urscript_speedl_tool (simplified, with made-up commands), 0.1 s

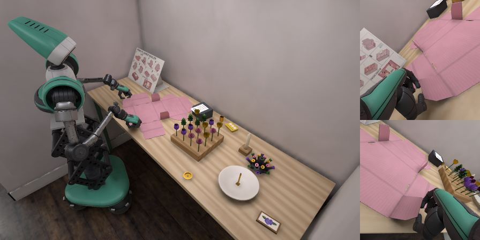R -321 988 1108, 0 100 0, 94 0 34, 6, tips 18 31 107, 18 62 108, 6 43 74, -9 40 66, -21 39 59. L -451 987 1464, 0 100 1, -94 0 -35, 6, tips 18 -32 106, 18 -62 108, 7 -43 74, -10 -40 66, -22 -39 60. Base. Camera 1026, 0 64 77, 100 1 0

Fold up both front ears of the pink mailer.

right: speedl(in_tool([0.073, 0.001, -0.043, -0.04, 0.08, 0.02]), a=5)
right: rq_move(237)
right: set_thumb([0.000, 0.000, 0.000])
right: set_index([0.000, 0.000, 0.000])
right: set_middle([0.000, 0.000, 0.000])
right: set_ring([0.000, 0.000, 0.000])
right: set_little([0.000, 0.000, 0.000])
left: speedl(in_tool([0.067, -0.004, -0.032, -0.03, 0.08, 0.00]), a=5)
left: rq_move(240)
left: set_thumb([0.000, 0.000, 0.000])
left: set_index([0.000, 0.000, 0.000])
left: set_middle([0.000, 0.000, 0.000])
left: set_ring([0.000, 0.000, 0.000])
left: set_little([0.000, 0.000, 0.000])
set_base([0.000, 0.000, 0.00])
